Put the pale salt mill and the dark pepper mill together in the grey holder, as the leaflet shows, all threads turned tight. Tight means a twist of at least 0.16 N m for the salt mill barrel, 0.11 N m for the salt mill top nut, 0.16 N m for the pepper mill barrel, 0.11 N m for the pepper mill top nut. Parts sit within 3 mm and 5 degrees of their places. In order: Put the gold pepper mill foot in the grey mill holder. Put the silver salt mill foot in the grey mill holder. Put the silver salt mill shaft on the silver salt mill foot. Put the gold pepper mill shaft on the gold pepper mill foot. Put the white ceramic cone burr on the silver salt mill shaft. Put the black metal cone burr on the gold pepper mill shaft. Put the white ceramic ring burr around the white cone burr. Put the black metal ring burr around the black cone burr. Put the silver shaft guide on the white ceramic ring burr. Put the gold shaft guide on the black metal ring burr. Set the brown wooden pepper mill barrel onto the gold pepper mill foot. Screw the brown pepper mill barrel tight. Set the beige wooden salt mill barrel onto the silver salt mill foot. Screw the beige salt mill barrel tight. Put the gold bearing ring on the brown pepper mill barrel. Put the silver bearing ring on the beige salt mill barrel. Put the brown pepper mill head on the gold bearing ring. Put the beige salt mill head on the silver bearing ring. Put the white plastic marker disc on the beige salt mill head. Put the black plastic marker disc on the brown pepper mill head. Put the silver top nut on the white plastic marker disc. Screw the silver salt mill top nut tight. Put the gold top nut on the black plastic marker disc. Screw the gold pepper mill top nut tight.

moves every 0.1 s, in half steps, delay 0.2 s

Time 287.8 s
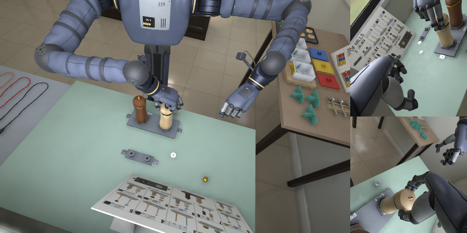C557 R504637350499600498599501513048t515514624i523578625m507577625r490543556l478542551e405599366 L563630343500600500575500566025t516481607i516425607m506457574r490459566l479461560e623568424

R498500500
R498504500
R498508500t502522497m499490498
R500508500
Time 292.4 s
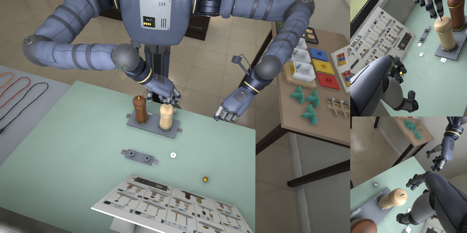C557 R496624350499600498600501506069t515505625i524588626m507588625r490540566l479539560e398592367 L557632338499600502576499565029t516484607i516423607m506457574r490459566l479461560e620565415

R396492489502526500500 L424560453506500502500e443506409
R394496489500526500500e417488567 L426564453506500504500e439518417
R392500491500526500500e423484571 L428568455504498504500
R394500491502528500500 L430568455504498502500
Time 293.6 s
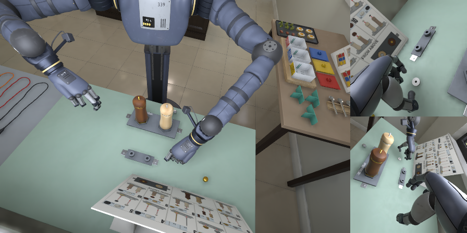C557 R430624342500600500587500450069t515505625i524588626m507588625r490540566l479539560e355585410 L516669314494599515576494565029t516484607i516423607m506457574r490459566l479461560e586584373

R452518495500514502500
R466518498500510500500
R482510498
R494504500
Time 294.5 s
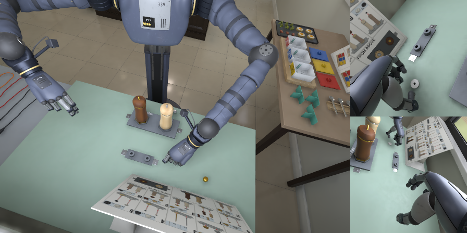C557 R413630341500600500578500437069t515505625i524588626m507588625r490540566l479539560e351582421 L514672313494599515576495565029t516484607i516423607m506457574r490459566l479461560e584586372

L498534504e488512496
L498536506e492520498
L500528506i500501500
L500516502i500502500m500500499l500500499
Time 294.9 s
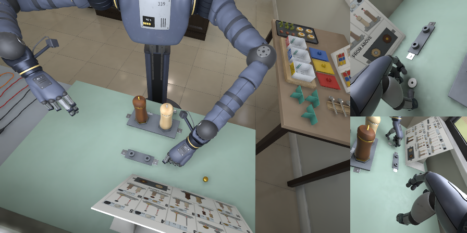C557 R413630341500600500578500437069t515505625i524588626m507588625r490540566l479539560e351582421 L514676314494599515576495565023t516480606i517427607m506457574r490459566l479461560e583587372

Lm500500501l501500500
R500500500 Lt500501500m500499500
Lt501497500i501504500m500500498r500500498l500499499
Lm500500497r500500497l500500497
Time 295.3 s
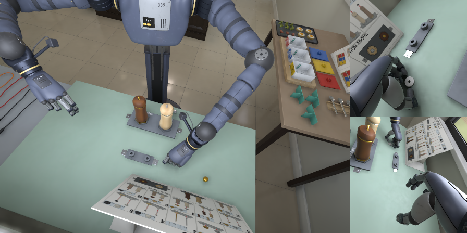C557 R413629341500600500578500437069t515505625i524588626m507588625r490540566l479539560e351583421 L514679314493599515576495565021t516479606i517429607m506457574r490459566l479461559e582590372

Lm500500497
Lt500497500i500503500m500500497r500500497l501500497
Li500503500m500500497r500500497
L500502502t500498500i500503500m500500497l501499498
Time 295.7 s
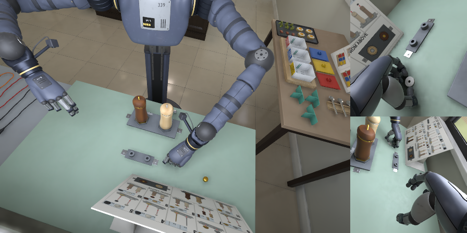C557 R413629341500600500578500437069t515505625i524588626m507588625r490540566l479539560e351583421 L514679314493599515576495565017t517476606i518432606m506456571r490459563l479461557e582590372

Lt500498499i500503500m500500497r500500497l500500498
Lt500497499m500500497l500500498
Li500502500m500500497r500499498l500499498
Lt500498500i500502500
Lt501498500i500503500m500499498r499499499
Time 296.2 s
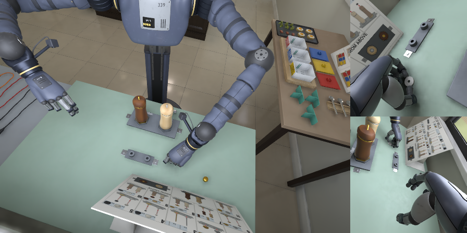C557 R413629341500600500578500437069t515505625i524588626m507588625r490540566l479539560e351583421 L514679314494599515576495565011t517472605i518436606m506456567r490460559l479461554e582590372

Lt501498500r499499499l500499499
hold
Lt500498500i501504500
Lt500498499
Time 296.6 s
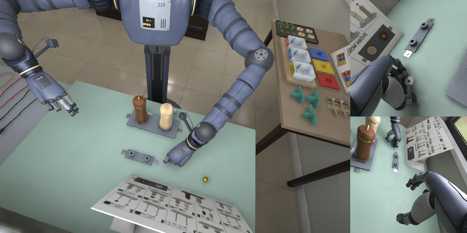C557 R413629341500600500578500437069t515505625i524588626m507588625r490540566l479539560e351583421 L514679314494599515576495565009t517470606i518437606m506455564r490458558l479459553e582590372

hold
L500502502
L500490502
L500476504
L498456508t499499499i500503498
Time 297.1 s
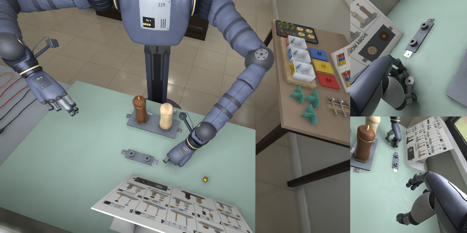C557 R413629341500600500578500437069t515505625i524588626m507588625r490540566l479539560e351583421 L514679314494599515576495565009t518470606i518437607m506455564r490458558l478459552e582590372

L496442520500502500500t499500500i500502499m500501502r500500501l500501501
L492426530500504500500l500501502
L490416540500504500500m500501503r500500502e524430510
L490410546500504500500t500498499i500503499e522422514
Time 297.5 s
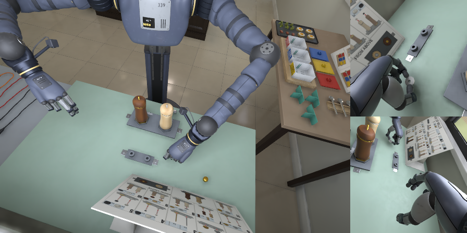C557 R413630341500600500578500437069t515505625i524588626m507588625r490540566l479539560e351583421 L514670317494599515576495565009t518470606i518437608m506455564r490458558l478459552e585583372

L487410550500504500500i500504499
L487412552502504500500t500497499
L487410554502506500500t500497498i501505498m500500499r500500499
L487416554t500496498l501500499e520444526
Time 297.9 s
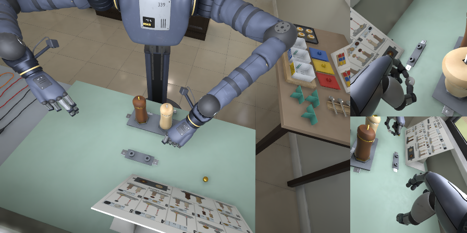C557 R413630341500600500578500437069t515505625i524588626m507588625r490540566l479539560e351583421 L511652326494599515578495563008t517470607i518437608m506456567r490458560l478460554e590568376

L487424552500504500500m500499498r500500498l501499499e514448524
L487436548502504500500e512458522
L490450544502504500500l500499499
L492466536
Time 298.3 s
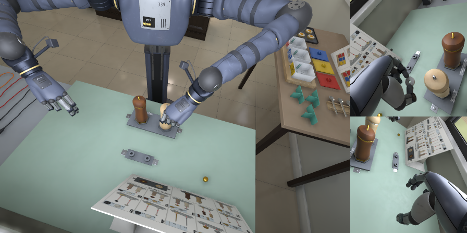C557 R413629341500600500578500437069t515505625i524588626m507588625r490540566l479539560e351582421 L508634337495599515580495560008t517470607i518437608m506456566r490458559l479459553e595556381

L494482528t500497498
L496492516i501504498
Lt500498499m500501501r500500501l501501501
Lm500501502r500500502l501501502
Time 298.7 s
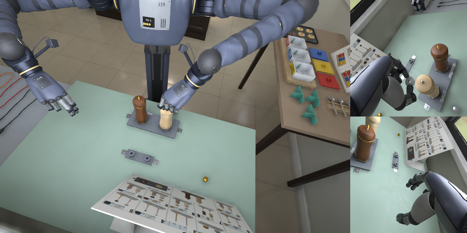C557 R413629341500600500578500437069t515505625i524588626m507588625r490540566l479539560e351582421 L507626345495599515581495559009t517470607i518437608m506455565r490458558l478459552e597551385

hold
L498502502
L492512512504500502500
L486522522506500504500
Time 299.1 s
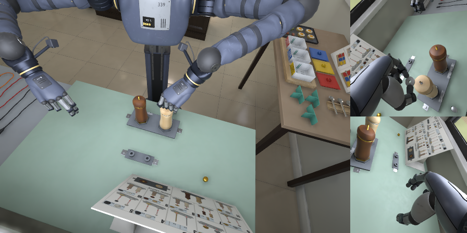C557 R413629341500600500578500437069t515505625i524588626m507588625r490540566l479539560e351582421 L506626346495599515581495559008t517470607i518438608m506456567r490458559l479460554e597551385

L488528518506500504500
L496528508504502504500
L500520502
L500512500
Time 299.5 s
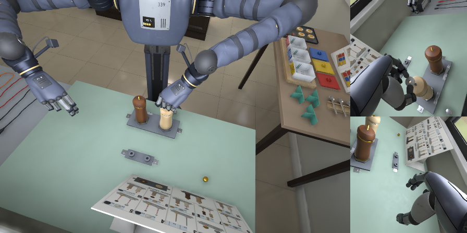C557 R413629341500600500578500437069t515505625i524588626m507588625r490540566l479539560e351582421 L504630349493598519581495558008t517470607i518438608m506456567r490458560l479460554e596553383

L500508500
L500506500
hold
hold
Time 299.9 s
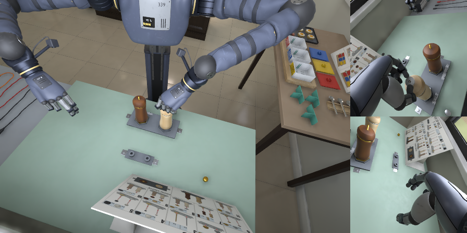C557 R413629341500600500578500437069t515505625i524588626m507588625r490540566l479539560e351582421 L504633349492598520581495558008t517470607i518438608m506456567r490458560l479460554e596555383

hold
L500508500e492494496
L500514500e494498496
L500514500
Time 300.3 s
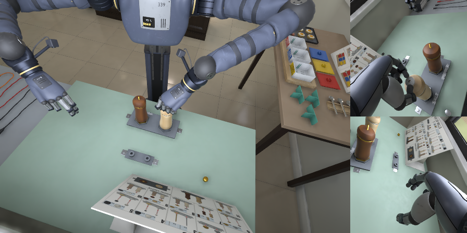C557 R413629341500600500578500437069t515505625i524588626m507588625r490540566l479539560e351582421 L504634349492598519581495558008t517470607i518438608m506456567r490458560l479460554e596555383

L500510500
L502506500
hold
hold
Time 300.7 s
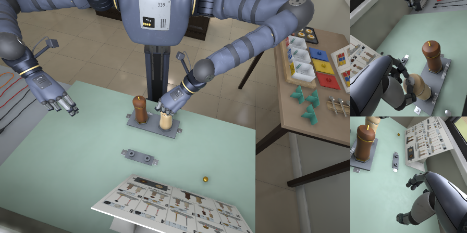C557 R413629341500600500578500437069t515505625i524588626m507588625r490540566l479539560e351582421 L504636349492598519581495558008t517470607i518438608m506456567r490458560l479460554e595555382

hold
Lt500499499i500502499
Lt501500500i500501500
Lt500502500i500498500
Lt500504501i500497500
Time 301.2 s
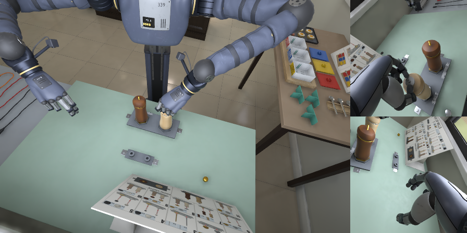C557 R413629341500600500578500437069t515505625i524588626m507588625r490540566l479539560e351582421 L504637349492598519581495558008t517470607i518437608m506456567r490458560l479460554e595555382

Lt499505500i500495500
Lt499508500i499490500m500500502r500500502l500500502
Lm500500505r500502503
L500498500t499504499m500500505r500502504l500500503
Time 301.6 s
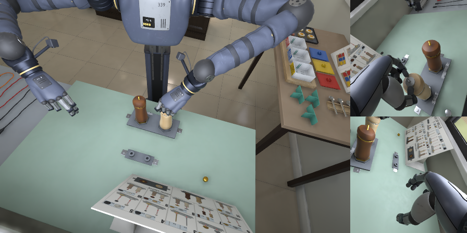C557 R413629341500600500578500437069t515505625i524588626m507588625r490540566l479539560e351582421 L504637349492598519581495558014t517475607i518434608m506456567r490458560l479460554e595555382

L500492498m500500504r500502503
L500482496i499500500m500500503r500500502l500500502
L502472496r500500502
L504466494l500501501
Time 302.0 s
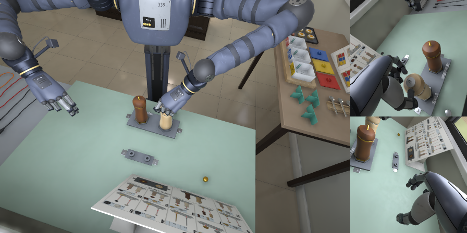C557 R413629341500600500578500437069t515505625i524588626m507588625r490540566l479539560e351582421 L504635349492598519581495558023t516480606i517426608m506457573r490460564l478460557e595555382

L502466494
L502470494
L502482496l501501501
hold
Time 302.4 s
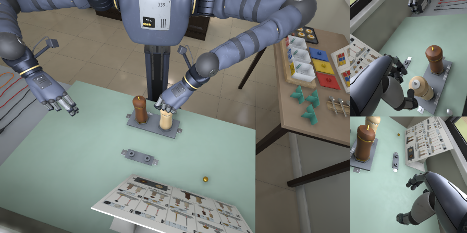C557 R413629341500600500578500437069t515505625i524588626m507588625r490540566l479539560e351582421 L505629348492598519581495558023t516480606i516427608m506457574r490460566l478460559e596554384

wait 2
Ri500501500m500499500
Rt500496500i498506500m499487496
Rt500490500i495512500m498466480
Rt500486499i494515498m499460462
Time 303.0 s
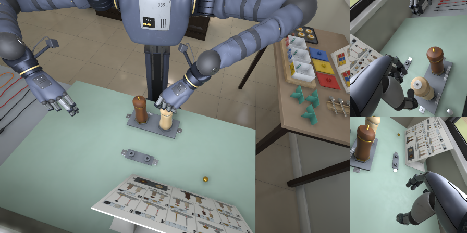C557 R413629341500600500578500437069t515505625i524588626m507588625r490540566l479539560e351582421 L505627347492598519581495558023t516480606i516427608m506457574r490460566l479461560e597553384

Rt500487499i493511498m501470459
Ri496506498
Rm501496488
Rm500499493
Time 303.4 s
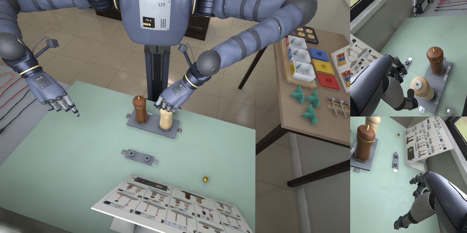C557 R413629341500600500578500437069t515491624i517603624m505547590r490540566l479539560e351582421 L505627347492598519581495558023t516480606i516427608m506457574r490460566l479461560e597553384

Rm500500495
hold
Rt500504502i500498501
Rt500513502i500485502 L510492500500498500500
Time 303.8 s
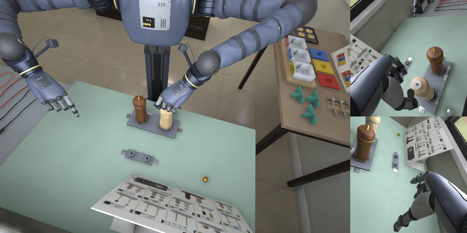C557 R413629341500600500578500437072t515488623i515606624m506544575r490540566l479539560e351582421 L505627347492598519581495558023t516480606i516427608m506457574r490460566l479461560e597553384

Rt500515501i500483499 L528482498498498498500
Ri500486497 L554476497494498498500e536494538
Rt500506500i499490487 L576478497492498496500e551498555
Ri500489484 L594482495490496496500e559512567
Rt500499497i500493488 L604490493490496496500e561522575
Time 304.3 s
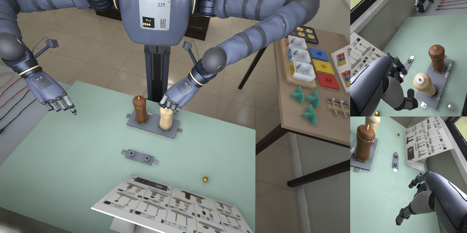C557 R413630341500600500578500437049t515502626i516588624m506544575r490540566l479539560e351582421 L511624347493598517581496559023t516480606i516427608m506457574r490460566l479461560e601553389

Rt500504494i501497494 L608496491490496496500e555526577
Rt501510486i500499498 L608504491492496494500
Rt500511484 L604510493492496494500
Rt500508494i500498499m500500499 L600514493492496494500
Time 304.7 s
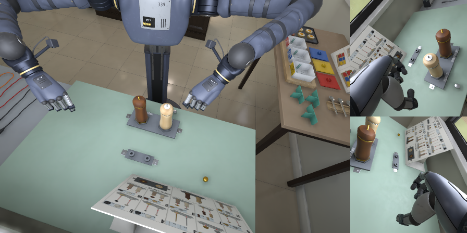C557 R413630341500600500578500437041t515505623i516578609m506544575r490540566l479539560e351582421 L532622345495599510579498562023t516480606i516427608m506457574r490460566l479461560e614557404

Rt500503503i501494498m500500497r500500498l500500498 L590518495492496496500
Rt500500498i500501500m500500499r499500500l500501500 L576522495492496496500
Rt500501498i500498500l500501500 L556524497494498496500
Rt500506495i501496500m500500498r500501498l500500499 L538524496496498496500
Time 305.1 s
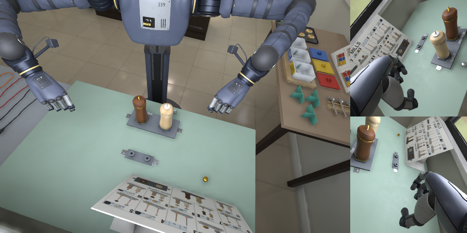C557 R413629341500600500578500437029t516516613i516576607m506544574r490540566l479539559e351582421 L553625344498600503577499564023t516480606i516427608m506457574r490460566l479461560e621565418

Rt499498500i500501500m500500501r500500501l500499500 L522516496
Rt500499497i499503501 L510508498
Ri499505501
hold
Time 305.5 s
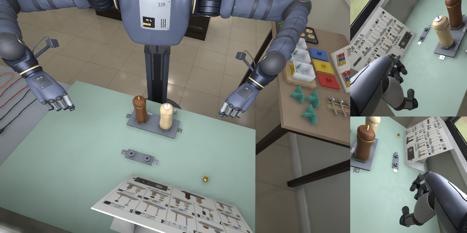C557 R413629341500600500578500437024t516519610i517572607m506544572r490541564l479539558e351582421 L563629343500600500576500565023t516480606i516427608m506457574r490460566l479461560e623568423

hold
B506500500
B518500500
B531500500
